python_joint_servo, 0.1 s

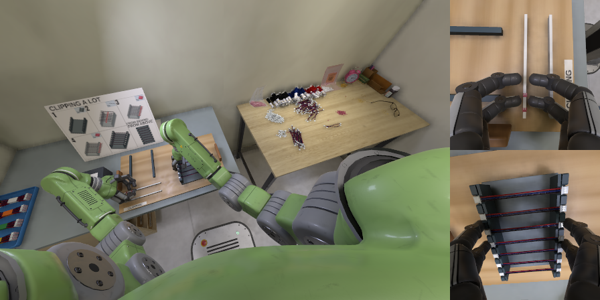R joints -34 14 29 70 119 149 64, 478 73 58, 0 0 -100, 1 100 0, 114, tips 18 -66 148, 18 64 147, -18 65 147, -18 -64 147. L joints 39 -7 49 60 135 160 83, 420 347 24, 3 -48 -88, -100 -6 0, 9, tips 18 12 131, 18 -12 131, -18 -12 131, -18 12 131. Torso joints 698. Base. Camera 100 -15 730, 51 -14 -85, -25 -97 0
right.servo_j([-0.596, 0.253, 0.507, 1.216, 2.079, 2.598, 1.118])
right.gripper.move(0.114)
right.move_thumb(0.018, -0.066, 0.148)
right.move_index(0.018, 0.064, 0.147)
right.move_middle(-0.018, 0.065, 0.147)
right.move_ring(-0.018, -0.064, 0.147)
left.servo_j([0.681, -0.120, 0.857, 1.048, 2.363, 2.796, 1.445])
left.gripper.move(0.009)
left.move_thumb(0.018, 0.012, 0.131)
left.move_index(0.018, -0.012, 0.131)
left.move_middle(-0.018, -0.012, 0.131)
left.move_ring(-0.018, 0.012, 0.131)
torso.move(0.698)
base.move(0.000, 0.000, 0.000)

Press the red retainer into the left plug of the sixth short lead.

right.servo_j([-0.595, 0.251, 0.505, 1.219, 2.081, 2.597, 1.123])
right.gripper.move(0.099)
right.move_thumb(0.018, -0.047, 0.151)
right.move_index(0.018, 0.033, 0.149)
right.move_middle(-0.018, 0.033, 0.150)
right.move_ring(-0.018, -0.031, 0.149)
left.gripper.move(0.005)
left.move_thumb(0.018, 0.009, 0.131)
left.move_index(0.018, -0.009, 0.131)
left.move_middle(-0.018, -0.009, 0.131)
left.move_ring(-0.018, 0.009, 0.131)
